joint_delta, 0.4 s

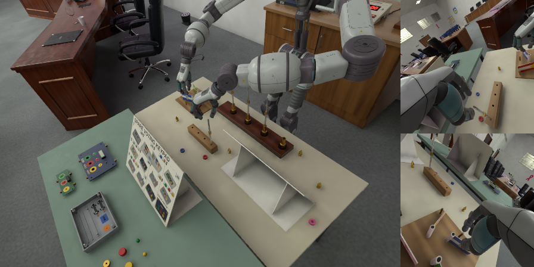R joints 30 58 -41 106 47 -51 17, 614 -316 111, -1 -1 -100, 93 37 -1, 17, tips 21 39 153, 34 76 154, 9 77 154. L joints 84 44 -87 92 76 -46 7, 752 114 271, 1 -1 -100, -72 69 -1, 32, tips 22 -32 153, 34 -84 154, 9 -84 154. Torso joints 566. Base. Camera 1160 815 1017, -31 -61 -73, -80 58 -14

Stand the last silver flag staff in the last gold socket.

R482490503491467514525499t500500499m500500500 L482496498493491512499501t500500500i500500500 B500500500
